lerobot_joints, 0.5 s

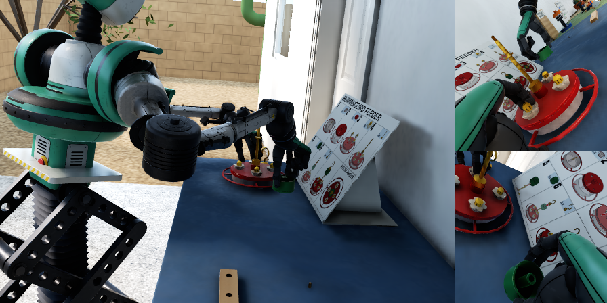R joints 123 122 -113 131 78 -58 3, 371 -418 82, 2 1 -100, 99 15 2, 49, tips 15 11 124, 24 75 126, 6 76 125, -10 40 61, -21 40 55. L joints 69 -1 -57 45 113 -70 -84, 520 -169 36, -14 -49 -86, 26 82 -51, 64, tips 15 -11 124, 24 -89 125, 6 -90 125, -10 -43 56, -22 -42 50. Torso joints 214. Base. Camera -546 -1076 463, 70 66 -27, 70 -71 7
{"right_j1.pos": 122.9, "right_j2.pos": 121.6, "right_j3.pos": -113.2, "right_j4.pos": 130.6, "right_j5.pos": 77.7, "right_j6.pos": -57.9, "right_j7.pos": 2.7, "right_grip.pos": 51, "right_thumb_x.pos": 14.8, "right_thumb_y.pos": 11.3, "right_thumb_z.pos": 124.4, "right_index_x.pos": 23.6, "right_index_y.pos": 74.9, "right_index_z.pos": 125.6, "right_middle_x.pos": 6.4, "right_middle_y.pos": 76.2, "right_middle_z.pos": 125.1, "right_ring_x.pos": -9.5, "right_ring_y.pos": 39.9, "right_ring_z.pos": 60.6, "right_little_x.pos": -20.6, "right_little_y.pos": 39.5, "right_little_z.pos": 55.1, "left_j1.pos": 69.2, "left_j2.pos": -1.2, "left_j3.pos": -57.5, "left_j4.pos": 44.7, "left_j5.pos": 113.4, "left_j6.pos": -70.4, "left_j7.pos": -83.8, "left_grip.pos": 66, "left_thumb_x.pos": 15.2, "left_thumb_y.pos": -11.2, "left_thumb_z.pos": 124.3, "left_index_x.pos": 23.9, "left_index_y.pos": -89.3, "left_index_z.pos": 125.1, "left_middle_x.pos": 6.1, "left_middle_y.pos": -90.2, "left_middle_z.pos": 124.9, "left_ring_x.pos": -10.0, "left_ring_y.pos": -42.9, "left_ring_z.pos": 55.9, "left_little_x.pos": -21.9, "left_little_y.pos": -42.0, "left_little_z.pos": 50.5, "t1.pos": 214.2, "forward.pos": 0.0, "left.pos": 0.0, "turn_left.pos": 0.0}

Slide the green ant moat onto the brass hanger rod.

{"right_j1.pos": 131.1, "right_j2.pos": 106.1, "right_j3.pos": -100.2, "right_j4.pos": 130.7, "right_j5.pos": 86.3, "right_j6.pos": -75.0, "right_j7.pos": 17.5, "right_grip.pos": 36, "right_thumb_x.pos": 15.7, "right_thumb_y.pos": 26.3, "right_thumb_z.pos": 123.5, "right_index_x.pos": 22.6, "right_index_y.pos": 66.9, "right_index_z.pos": 124.4, "right_middle_x.pos": 6.4, "right_middle_y.pos": 70.2, "right_middle_z.pos": 124.1, "right_ring_x.pos": -9.5, "right_ring_y.pos": 40.8, "right_ring_z.pos": 57.3, "right_little_x.pos": -21.0, "right_little_y.pos": 40.5, "right_little_z.pos": 52.1, "left_j1.pos": 69.1, "left_j2.pos": -1.7, "left_j3.pos": -57.7, "left_j4.pos": 43.3, "left_j5.pos": 113.2, "left_j6.pos": -70.5, "left_j7.pos": -84.4, "left_grip.pos": 51, "left_thumb_x.pos": 16.0, "left_thumb_y.pos": -19.9, "left_thumb_z.pos": 123.2, "left_index_x.pos": 21.5, "left_index_y.pos": -79.5, "left_index_z.pos": 126.0, "left_middle_x.pos": 7.3, "left_middle_y.pos": -80.2, "left_middle_z.pos": 124.2, "left_ring_x.pos": -10.4, "left_ring_y.pos": -42.4, "left_ring_z.pos": 56.0, "left_little_x.pos": -21.3, "left_little_y.pos": -41.2, "left_little_z.pos": 51.1, "t1.pos": 215.0, "forward.pos": 0.0, "left.pos": 0.0, "turn_left.pos": 0.0}
